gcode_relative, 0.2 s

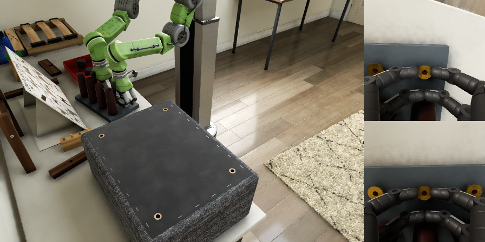R 488 105 29, 0 0 -100, -25 97 0, 15, tips 18 -15 130, 18 16 130, -18 7 130, -18 -5 130. L 454 242 29, 0 0 -100, -24 97 0, 15, tips 18 15 131, 18 -16 130, -18 -6 130, -18 6 130. Base. Camera 804 1197 744, -44 -63 -64, -82 57 0

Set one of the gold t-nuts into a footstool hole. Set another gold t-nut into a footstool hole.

T1 G91 G1 X0.2 Y0.1 Z4.2 A0.0 B0.0 C0.0 S0.1
T2 G91 G1 X0.5 Y0.7 Z4.1 A0.0 B0.0 C0.0 S0.3
